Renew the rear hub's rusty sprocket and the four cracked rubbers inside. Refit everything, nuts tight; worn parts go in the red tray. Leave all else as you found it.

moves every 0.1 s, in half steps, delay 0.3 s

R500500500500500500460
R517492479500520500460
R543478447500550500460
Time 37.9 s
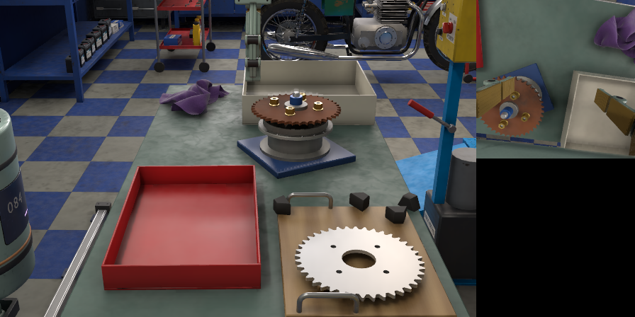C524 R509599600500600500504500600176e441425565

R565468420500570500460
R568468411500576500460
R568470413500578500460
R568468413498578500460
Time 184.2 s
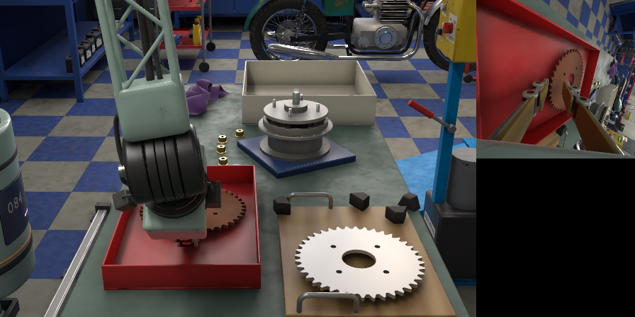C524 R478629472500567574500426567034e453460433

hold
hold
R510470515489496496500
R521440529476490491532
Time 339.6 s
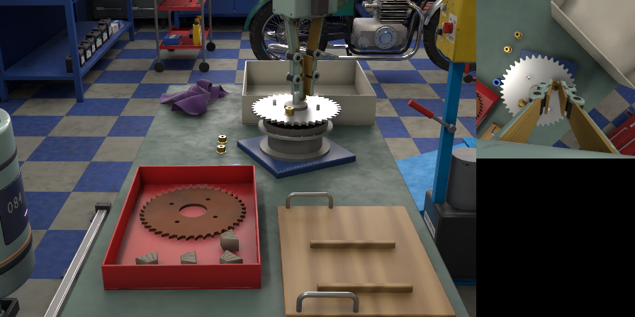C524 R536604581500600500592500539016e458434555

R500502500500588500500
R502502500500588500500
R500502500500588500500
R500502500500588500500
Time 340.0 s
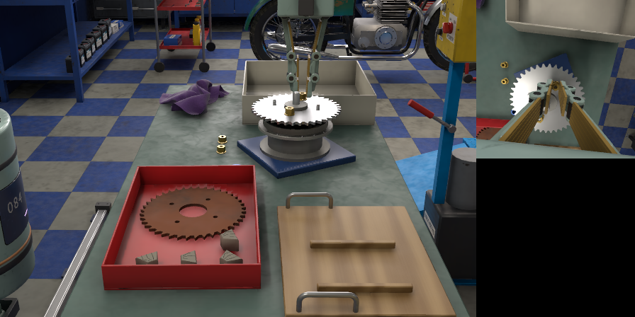C524 R536604581500600500599500486016e458434555

R500502500500588500500
R500502500500576500510
R500502500500546500509
hold
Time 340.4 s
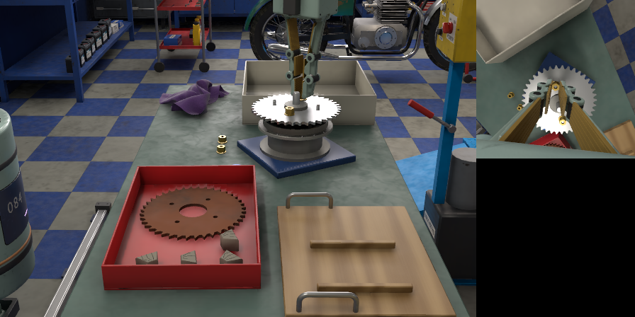C524 R536604581500600500566500425016e458434555

hold
hold
hold
hold
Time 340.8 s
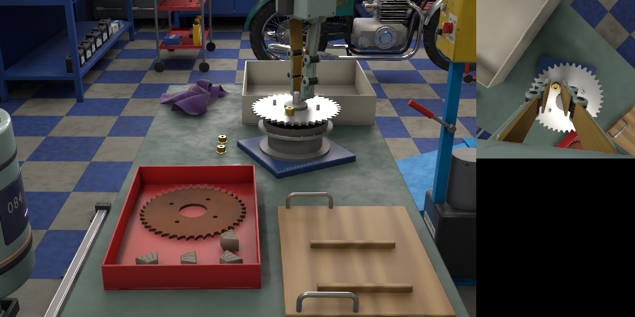C524 R536604581500600500549500413026e458434555

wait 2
R502500500500466500500
R502500500500432500500
R500500500500414500500
R498500500500414500500
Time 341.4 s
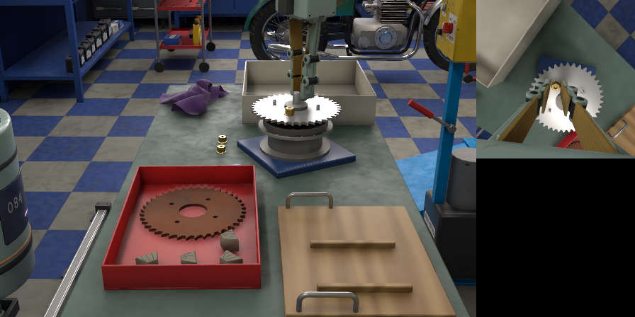C524 R536604581500600500551500414025e458434555

R500500500500412500500
R500500500500412500500
R500500500500414500500
R500500500500414500500
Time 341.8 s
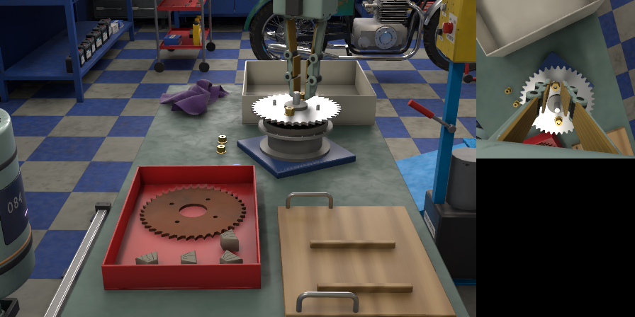C524 R536604581500600500591500458025e458434555

R500500500500414500500
R500500500500412500500
R500500500500414500500
R500500500500414500500
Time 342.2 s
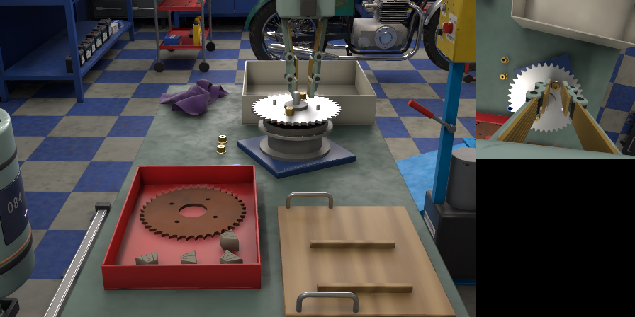C524 R536604581500600500598500519025e458434555

R500500500500414500500
R500500500500412500500
R500500500500414500500
R500500500500414500500
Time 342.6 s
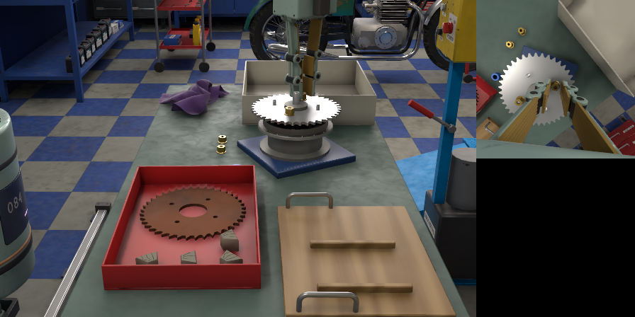C524 R536604581500600500569500572025e458434555

R500500500500414500500
R500500500498412500500
R500500500498412500500
R500500500500414500500
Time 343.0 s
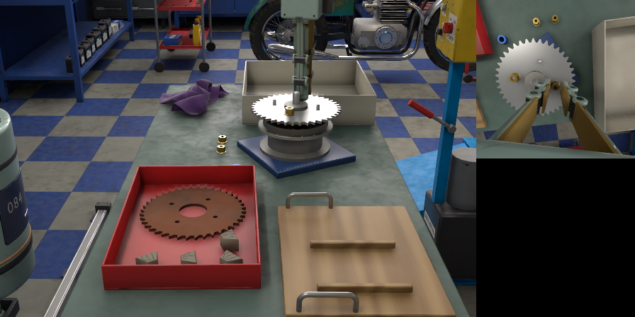C524 R536604581501600500514500599025e458434555

R502500500500414500500
R500500500500414500500
R500500500500414500500
R500500500500414500500
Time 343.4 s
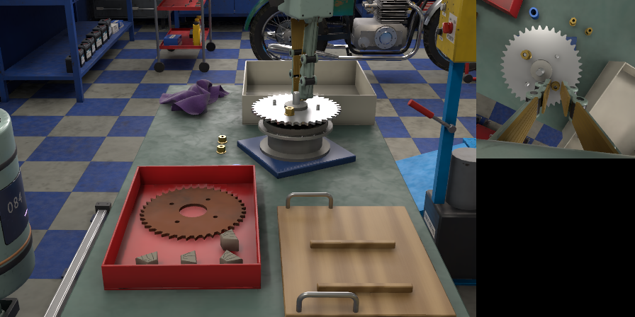C524 R536604581500600500454500589025e458434555

R500500500500414500500
R500500500500414500500
R500500500500418500484
R500500500500448500500
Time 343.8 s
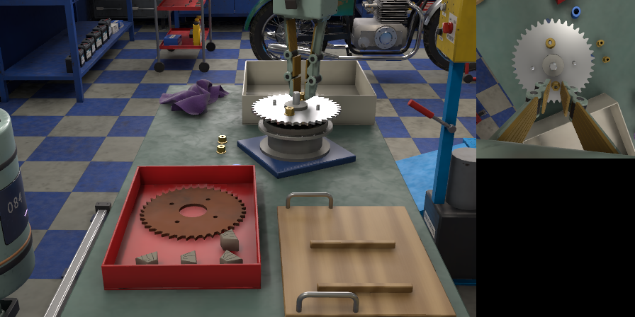C524 R536604581500600500411500546025e458434555

R500500500500480500500
hold
hold
hold
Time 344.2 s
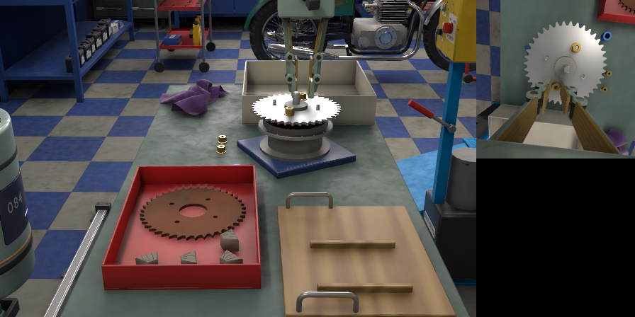C524 R536604581500600500400500501017e458434555

R500500500500506500493
R500500500500534500500
R500500500500566500500
R500500500500584500500
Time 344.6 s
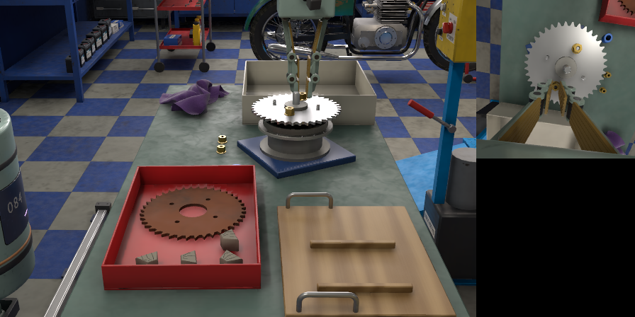C524 R536604581500600500400500502016e458434555

R500500500500588500500
R500500500500586500500
R500500500500586500500
R500500500500586500500
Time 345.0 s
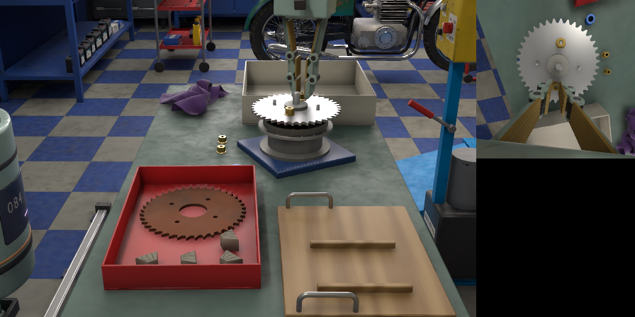C524 R536604581500600500415500552016e458434555

R500500500500588500500
R500500500500588500500
R500500500500586500500
R500500500500586500500
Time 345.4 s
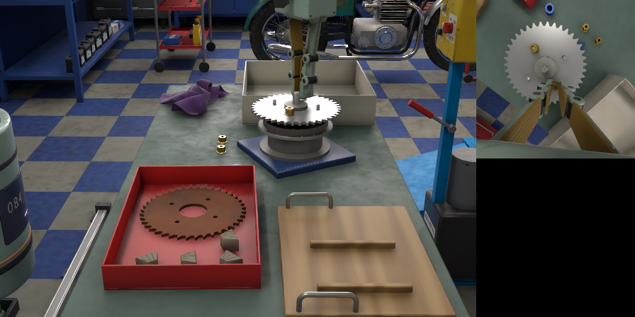C524 R536604581500600500461500592016e458434555

R500500500500586500500
R500500500500586500500
R500500500500588500500
R500500500500586500500
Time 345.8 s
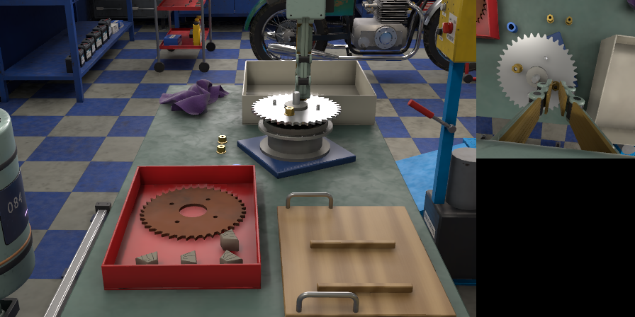C524 R536604581500600500521500598016e458434555

R500500500500586500500
R500500500500586500500
R500500500502588500500
R500500500502586500500
